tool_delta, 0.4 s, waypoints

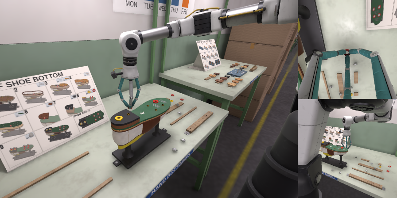R -74 372 657, -1 100 1, -22 -1 98, 11, tips 0 -11 199, 10 6 199, -10 6 199. Base. Camera 482, 2 45 89, 100 -5 0

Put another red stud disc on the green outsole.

R452406391501499500489t500504499i495497498m504498498 B500500500
